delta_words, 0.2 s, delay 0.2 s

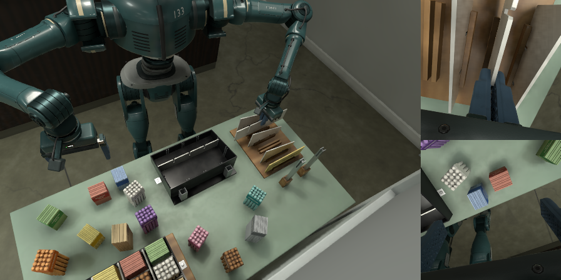R -270 633 328, 0 100 0, -95 0 -32, 110. L 316 866 674, 0 100 -1, -52 1 86, 3. Base. Camera 957, 9 83 54, 99 -10 0

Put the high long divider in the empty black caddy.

L left 3 up 26 near 2 tipaway 0 close 3 B500500500
